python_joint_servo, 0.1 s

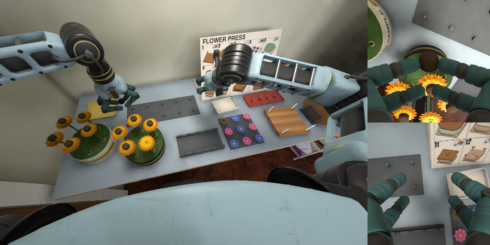R joints 80 56 -77 129 -123 87 -18, 487 -171 182, 55 -1 -84, -2 -100 0, 58, tips 19 -37 131, 19 37 131, -19 37 131, -19 -37 131. L joints 114 48 -108 113 -76 84 -3, 434 170 183, 1 0 -100, 43 -90 0, 18, tips 19 17 109, 19 -17 109, -19 -12 106, -19 12 106. Torso joints 666. Base. Camera 120 -10 550, 50 -7 -86, -14 -99 0
right.servo_j([1.390, 0.973, -1.335, 2.250, -2.152, 1.523, -0.314])
right.gripper.move(0.058)
right.move_thumb(0.019, -0.037, 0.131)
right.move_index(0.019, 0.037, 0.131)
right.move_middle(-0.019, 0.037, 0.131)
right.move_ring(-0.019, -0.037, 0.131)
left.servo_j([1.993, 0.836, -1.894, 1.964, -1.326, 1.463, -0.053])
left.gripper.move(0.018)
left.move_thumb(0.019, 0.017, 0.109)
left.move_index(0.019, -0.017, 0.109)
left.move_middle(-0.019, -0.012, 0.106)
left.move_ring(-0.019, 0.012, 0.106)
torso.move(0.666)
base.move(0.000, 0.000, 0.000)

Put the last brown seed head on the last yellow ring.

right.servo_j([1.391, 0.974, -1.334, 2.250, -2.151, 1.524, -0.314])
right.move_thumb(0.019, -0.037, 0.132)
right.move_index(0.019, 0.037, 0.132)
right.move_middle(-0.019, 0.037, 0.132)
right.move_ring(-0.019, -0.037, 0.132)
left.servo_j([2.035, 0.798, -1.888, 2.168, -1.291, 1.414, 0.312])
left.gripper.move(0.003)
left.move_thumb(0.019, 0.013, 0.107)
left.move_index(0.019, -0.011, 0.106)
left.move_ring(-0.019, 0.013, 0.106)
